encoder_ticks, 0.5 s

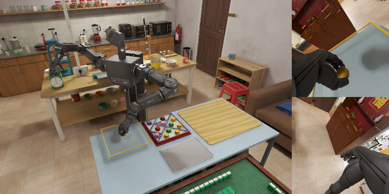R joints 53 117 -29 118 110 -69 13, 360 -440 400, 0 0 -100, 100 0 0, 81, tips 13 -10 103, 18 89 104, 3 90 105, -11 90 102, -24 88 86. L joints 81 70 -101 114 59 -40 32, 496 258 101, 0 0 -100, -91 42 0, 24, tips 12 -21 104, 21 -58 105, 4 -58 105, -8 -34 49, -17 -32 45. Torso joints 732. Base. Camera 1255 842 934, -76 -40 -50, -45 89 -4
2646,3384,1718,3386,3294,1267,2198,81,13,-10,103,18,89,104,3,90,105,-11,90,102,-24,88,86,2969,2849,900,3350,2719,1591,2417,24,12,-21,104,21,-58,105,4,-58,105,-8,-34,49,-17,-32,45,732,0,0,2048

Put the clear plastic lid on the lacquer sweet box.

2648,3384,1716,3387,3294,1268,2197,81,13,-10,103,18,89,104,3,90,105,-11,90,102,-24,88,86,2971,3078,905,3489,2796,1607,2275,9,16,-51,92,18,-41,100,4,-43,99,-8,-34,49,-17,-32,46,732,0,0,2048
